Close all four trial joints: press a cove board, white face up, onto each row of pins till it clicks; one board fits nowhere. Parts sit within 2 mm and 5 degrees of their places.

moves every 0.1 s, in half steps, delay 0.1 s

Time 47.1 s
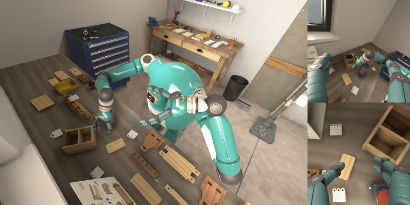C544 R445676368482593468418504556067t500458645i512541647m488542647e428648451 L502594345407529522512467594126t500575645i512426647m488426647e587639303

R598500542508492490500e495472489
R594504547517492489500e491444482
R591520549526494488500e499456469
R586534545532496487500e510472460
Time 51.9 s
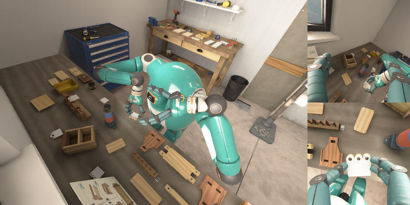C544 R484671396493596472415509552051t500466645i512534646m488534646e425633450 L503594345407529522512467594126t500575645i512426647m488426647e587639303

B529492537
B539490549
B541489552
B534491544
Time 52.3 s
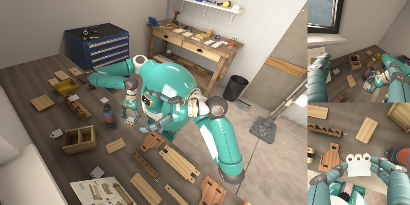C544 R474672382497596471409509541051t500466645i512534646m488534646e410633428 L500595334405529509499467594126t500575645i512426647m488426647e590639304

B521494527
hold
hold
hold
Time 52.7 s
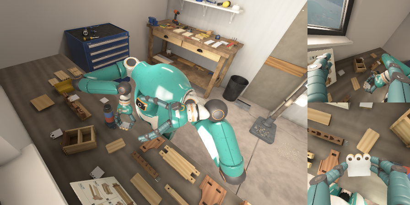C544 R472672377498596471407509537051t500466645i512534646m488534646e405633420 L500594330404529505495467594126t500575645i512426647m488426647e591639304

hold
hold
hold
hold
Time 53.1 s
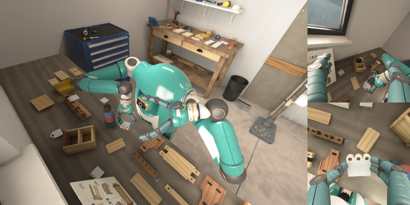C544 R472672377498596471407509537051t500466645i512534646m488534646e405633420 L500595330404529505495467594126t500575645i512426647m488426647e591639304

hold
hold
hold
R474500488499502503500
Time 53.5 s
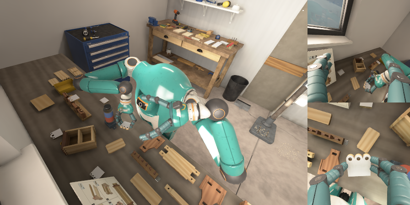C544 R472672377498596471407509537051t500466645i512534646m488534646e405633420 L500594330404529505495467594126t500575645i512426647m488426647e591639304

R444502476498504504500
R419504466498506504500
R407504462499508506500
R402502458497508507500
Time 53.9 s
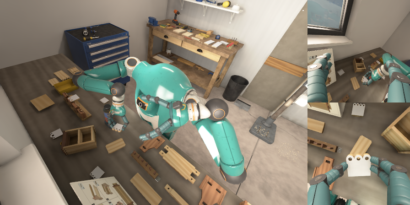C544 R456672371493595470409506541051t500466645i512534646m488534646e400632430 L500594330404529505495467594126t500575645i512426647m488426647e591639304

R404502457497508507500
R402502458497508507500
R403504460497508507500
R402504463497508507500
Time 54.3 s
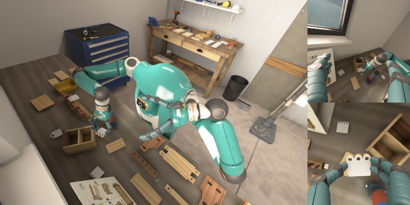C544 R435672362487594469411503546051t500466645i512534646m488534646e398631439 L500594330404529505495467594126t500575645i512426647m488426647e591639304

R400504469497506507500
R397502488497506507500
R399502510500508507500
R409502539502508506500
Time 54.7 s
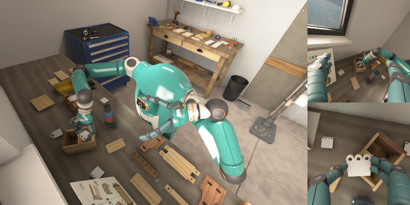C544 R412673360481593470414499550051t500466645i512534646m488534646e396630446 L500594330404529505495467594126t500575645i512426647m488426647e591639304

R421502562503508505500
R435502580504508507500
R446502589506508506500e499470588
R452502595505508504500
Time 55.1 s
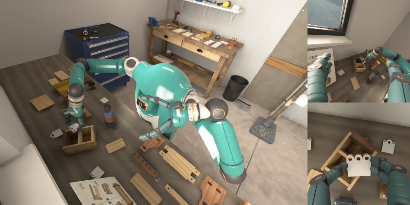C544 R397673376476594474417494555051t500466645i512534646m488534646e395625464 L500594330404529505495467594126t500575645i512426647m488426647e591639304

R454502596507508503500
R453500594508508505500
R453500594508508505500
R452500592507508503500
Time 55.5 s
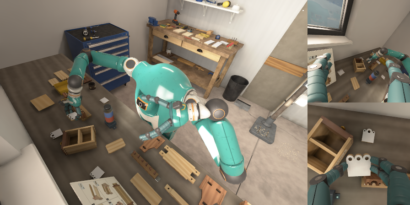C544 R387673397472594480420489560051t500466645i512534646m488534646e398618483 L500594330404529505495467594126t500575645i512426647m488426647e591639304

R453502594507508503500
R453502594507508503500
R453502594507508503500
R451500593507508503500
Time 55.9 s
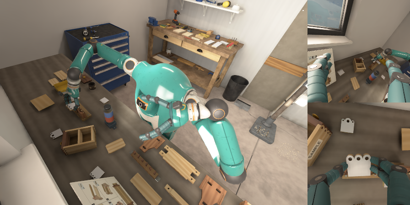C544 R377674418469594486424484563051t500466645i512534646m488534646e407607499 L500594330404529505495467594126t500575645i512426647m488426647e591639304

R451500593508508502500
R451500593508508495500
R449502592510508486500
R449502592510506479500
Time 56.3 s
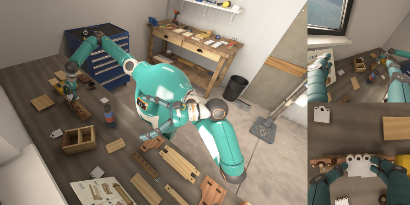C544 R366674439472596494427483567051t500466645i512534646m488534646e415598506 L500594330404529505495467594126t500575645i512426647m488426647e591639304

R448502590509504473500
R450506589508502471500
R455514579506500472500
R470526553506500480500
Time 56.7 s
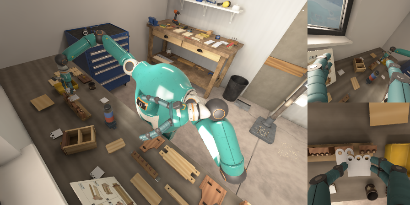C544 R357676458493600500427495568051t500466645i512534646m488534646e414599506 L500594330404529505495467594126t500575645i512426647m488426647e591639304

R484532527503500486500
R494520509
R499506503
hold
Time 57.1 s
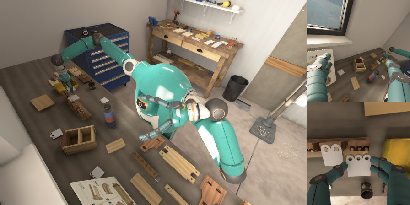C544 R355680462499600501426498568051t500466645i512534646m488534646e412602505 L500594330404529505495467594126t500575645i512426647m488426647e591639304

hold
R494504494
R488508489499502503500
R485514488
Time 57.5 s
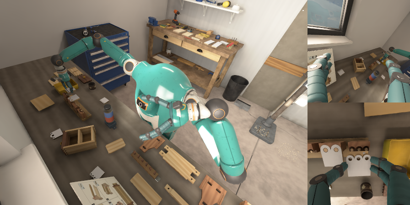C544 R354681461498600501427498568051t500466645i512534646m488534646e411603504 L500594330404529505495467594126t500575645i512426647m488426647e591639304

R487518491
R494516494
R497512499
R497508499
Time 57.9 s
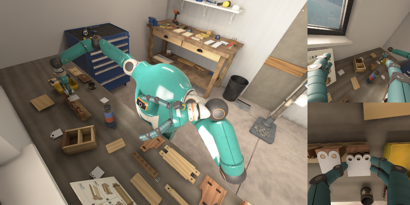C544 R352684460498600501427498568051t500466645i512534646m488534646e410606503 L500594330404529505495467594126t500575645i512426647m488426647e591639304

R499506498
R498506497
R498504497
R499504498
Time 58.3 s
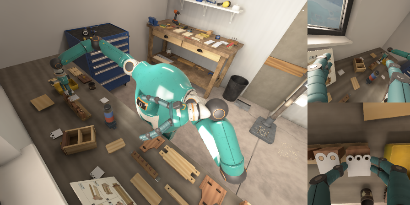C544 R351685459498600501427497568051t500466645i512534646m488534646e409607503 L500595330404529505495467594126t500575645i512426647m488426647e591639304

R500502500
R501502502
hold
hold
hold
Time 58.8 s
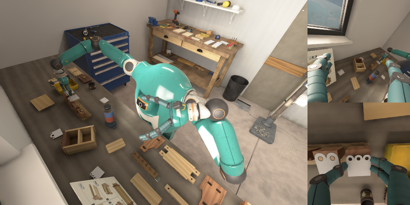C544 R352685459498600501427497568051t500466645i512534646m488534646e409607503 L500594330404529505495467594126t500575645i512426647m488426647e591639304

hold
R500502500t500522494i500482496m500483496
R500506500t500508499i500494499m500494499
R498506501t500499500i500501500m500501500
Rt500498500i500502500m500502500
Rt500497500i500503500m500503500
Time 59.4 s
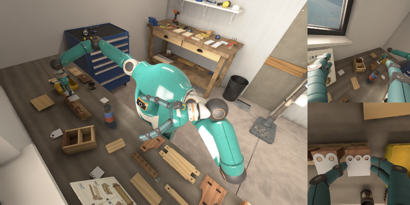C544 R351686460498600501427497568055t500463645i512535646m488535646e409607503 L500594330404529505495467594126t500575645i512426647m488426647e591639304

Ri500503500m500503500
hold
hold
hold
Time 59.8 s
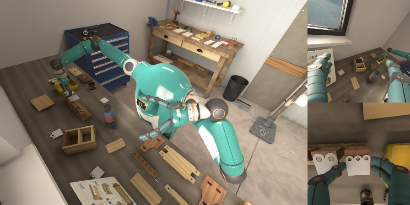C544 R351686460498600501427497568059t500462645i512538646m488538646e409607503 L500594330404529505495467594126t500575645i512426647m488426647e591639304

R500490500
R500478500498500501500
R501472497490502506500t500499500
R501474494479502511500
R503482482473502513500
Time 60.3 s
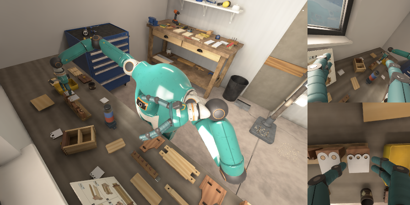C544 R351682459495600496428499569060t500461645i512538646m488538646e412602505 L500594330404529505495467594126t500575645i512426647m488426647e591639304

R504490469470502512500
R505500463470502512500
R503504467471504514500
R503512482482502509500
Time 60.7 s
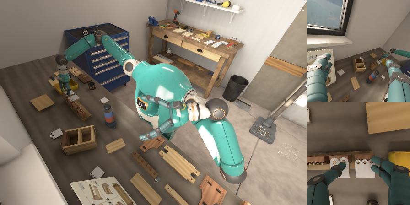C544 R352680452485596475428507569060t500461645i512538646m488538646e417596508 L500595330404529505495467594126t500575645i512426647m488426647e591639304

R501518494
R501524497499500498500
R502528499
R503534498m500502501
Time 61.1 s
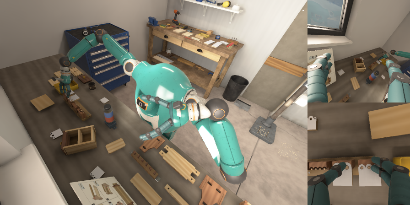C544 R352682451481594470428508569059t500461645i512538646m488537645e417597508 L501594330404529505495467594126t500575645i512426647m488426647e591639304

R504540500m500503503
Rm500504504
Rm500506505
Rm500507506
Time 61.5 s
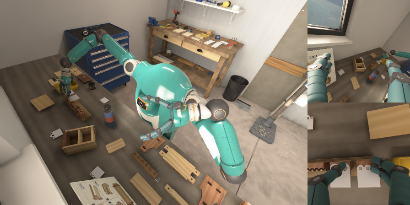C544 R351683451479594472428505569058t500461645i512538646m488534643e416597508 L501595330404529505495467594126t500575645i512426647m488426647e591639304

Rm500508506
R507530496t500497500i500504500m500513506
R508506495496500493500m500515506
R507482486t500497500m500516505
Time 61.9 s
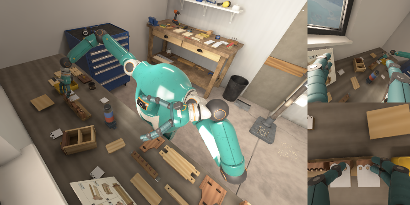C544 R352683451479594472428505569061t500460645i512539646m488535645e417596508 L501595330404529505495467594126t500575645i512426647m488426647e591639304

R507470455497500499500m500515503
R509466421500502504500m500505500
R516478402504504507500m500495498
R516490395504504507500m500492497
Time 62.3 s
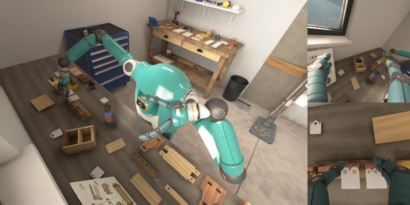C544 R354677439478594473429504570071t500458645i512541646m488550649e413600506 L500594330404529505495467594126t500575645i512426647m488426647e591639304

R513498394504502507500e452556455
R513500394504502507500m500497499e451552441
R513500394505502508500
R514504396508502505500
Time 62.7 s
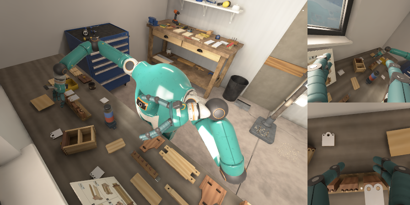C544 R356676416472593476431498572067t500458645i512542646m488542647e403612494 L500595330405529505495467594126t500575645i512426647m488426647e591639304

R510500394511502495500
R510510394518502484500
R511524395518502476500
R511538403516500473500
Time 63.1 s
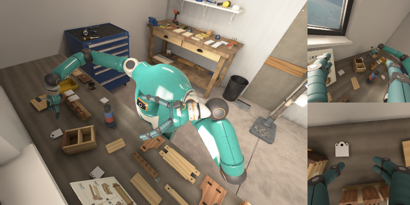C544 R359677393478597486432495573067t500458645i512542646m488542647e395624468 L500594330404529505495467594126t500575645i512426647m488426647e591638304

R509560425516500473500
R507574448517500478500
R503568475514500484500
R499552491508500490500
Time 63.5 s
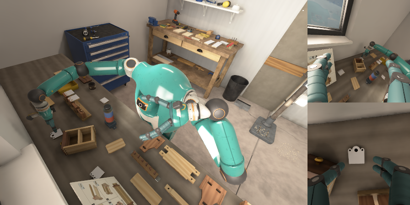C544 R361690379496600499431498573067t500458645i512542646m488542647e396632446 L500594330404529505495467594126t500575645i512426647m488426647e591639304

R499528498
hold
hold
hold
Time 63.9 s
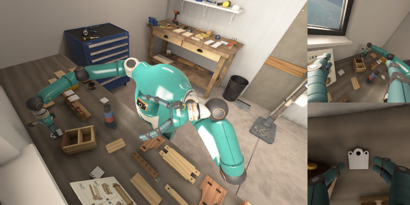C544 R361695378499600501431499573067t500458645i512542646m488542647e396634444 L500594330404529505495467594126t500575645i512426647m488426647e591639304

R497506499501502502500
R495512496
R497520495501502502500
R498522497500502504500
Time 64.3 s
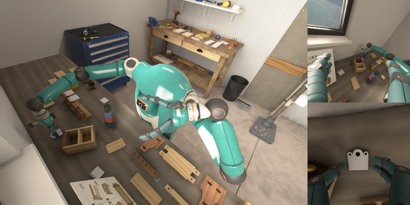C544 R360697378498600501432498573067t500458645i512542646m488542647e397635442 L500594330404529505495467594126t500575645i512426647m488426647e591639304

R499524498499502503500
R499522498
R500516500
R500510500
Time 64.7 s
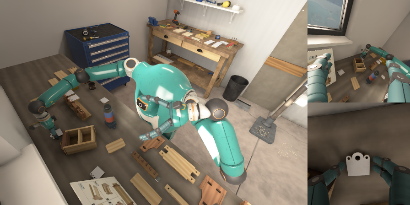C544 R360701377497600501433497574067t500458645i512542646m488542647e397637442 L500594330404529505495467594126t500575645i512426647m488426647e591639304

hold
R500506500
hold
hold
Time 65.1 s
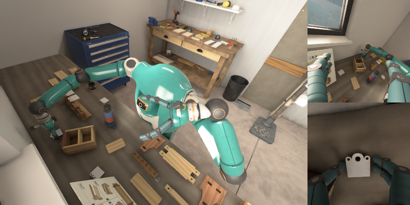C544 R360701377496600502433496574067t500458645i512542646m488542646e397637442 L500595330404529505495467594126t500575645i512426647m488426647e591639304

R500506500t500508500i500491500m500491500
R500508500502500499500t500505500i500496500m500496500
Rt500516498i500488499m500487499
Rt500527494i500481497m500480497
Rt500530491i500477495m500477495
Rt500528491i500477495m500477495
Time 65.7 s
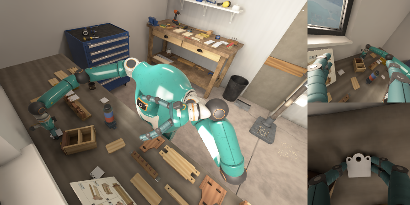C544 R360701377497600502433496574052t500466645i512535646m488535646e397637441 L501595330404529505495467594126t500575645i512426647m488426647e591639304

R499502503t500528491i500477495m500477495
R499476503496500505500
R500442504492498510500
R508410512483498518500
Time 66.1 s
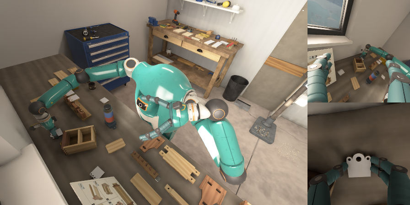C544 R360698377494600500433496574051t500466645i512534646m488534646e396634446 L500595330404529505495467594126t500575645i512426647m488426647e591639304

R518402524477496524500
R532414546480496527500
R545430559481496526500
R558456572487496518500
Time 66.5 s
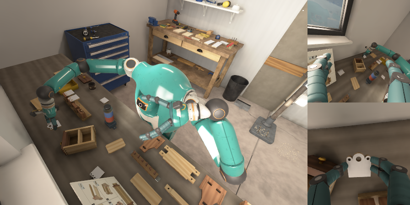C544 R364679384476596485432494573051t500466645i512534646m488534646e395624469 L500594330404529505495467594126t500575645i512426647m488426647e591639304

R566476581496496509500
R568490584506496498500
R567496586513496487500
R565500587518496479500
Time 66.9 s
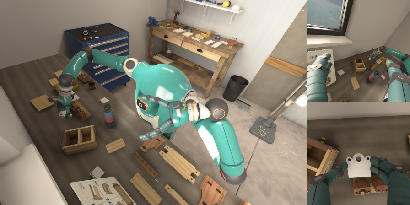C544 R378674401472594483430492571051t500466645i512534646m488534646e400615487 L500594330404529505495467594126t500575645i512426647m488426647e591639304

R566504584522494474500
R563510581522496472500
R556516573519498471500
R537526550514498477500
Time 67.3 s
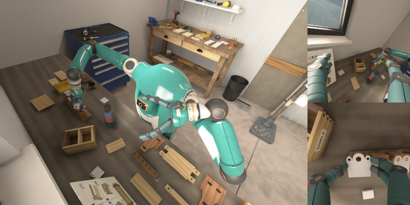C544 R392676419489599496427495569051t500466645i512534646m488534646e405608496 L500594330404529505495467594126t500575645i512426647m488426647e591639304

R518534524507498486500
R507526507
R503510501502500496500
hold
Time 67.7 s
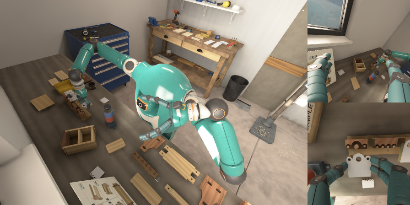C544 R396681424498600501426498568051t500466645i512534646m488534646e405609497 L500594330404529505495467594126t500575645i512426647m488426647e591639304

hold
R491504489498502501500
R484508479
R485510476498502501500
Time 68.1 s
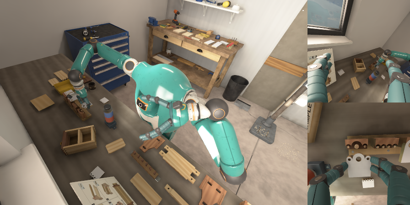C544 R395682423499600501427499568051t500466645i512534646m488534646e404611495 L500594330404529505495467594126t500575645i512426647m488426647e591639304

R487512480
R492512488
R497510495
R497508499e500498496
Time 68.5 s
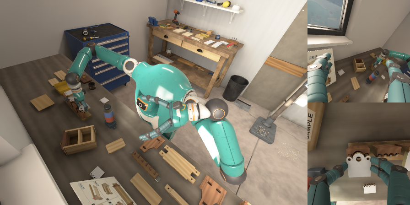C544 R393684419499600500427499569051t500466645i512534646m488534646e402614492 L500594330404529505495467594126t500575645i512426647m488426647e591639304

R497508499e500498496
R496504498e500498500
R498506497
R496504498
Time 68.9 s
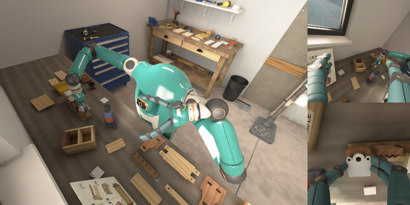C544 R392685419498600500427499569051t500466645i512534646m488534646e402614492 L501595330404529505495467594126t500575645i512426647m488426647e591639304

R498506501
hold
hold
R497498499
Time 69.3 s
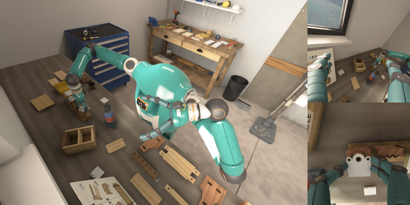C544 R393685419498600500427498569051t500466645i512534646m488534646e402614492 L501595330404529505495467594126t500575645i512426647m488426647e591639304

R498494501
R501494502
hold
R503500501
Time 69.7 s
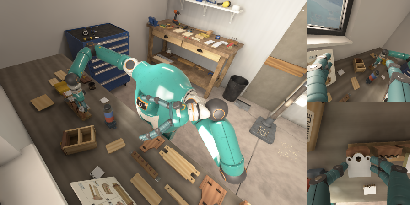C544 R393684419498600500427499569051t500466645i512534646m488534646e402613492 L500594330404529505495467594126t500575645i512426647m488426647e591639304

R503504501
R500506500
R497506499
R496504498500502500500
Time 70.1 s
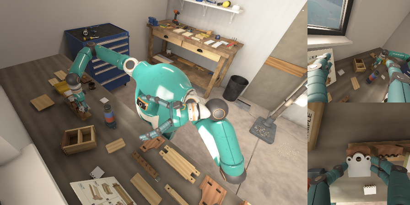C544 R393685419498600500427499569051t500466645i512534646m488534646e402614492 L500594330404529505495467594126t500575645i512426647m488426647e591639304

R496504498
hold
R500504500
hold
